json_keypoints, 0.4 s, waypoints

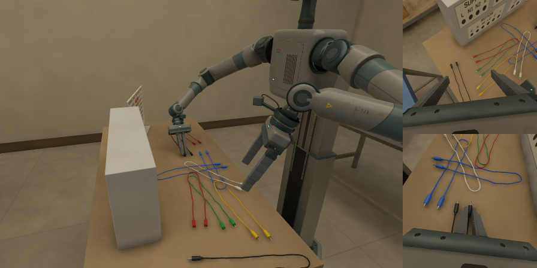R 536 -251 17, -3 58 -82, 100 4 0, 11. L 512 393 277, 38 -22 -90, -48 -87 0, 128. Base. Camera 826 902 646, -30 -87 -40, -95 32 1
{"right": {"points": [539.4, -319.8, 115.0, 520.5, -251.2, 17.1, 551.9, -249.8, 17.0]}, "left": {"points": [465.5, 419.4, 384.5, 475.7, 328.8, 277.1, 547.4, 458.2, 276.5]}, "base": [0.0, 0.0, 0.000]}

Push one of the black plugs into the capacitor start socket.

{"right": {"points": [535.2, -315.9, 172.1, 531.4, -246.1, 74.1, 551.7, -247.9, 74.1]}, "base": [0.0, 0.2, 0.000]}
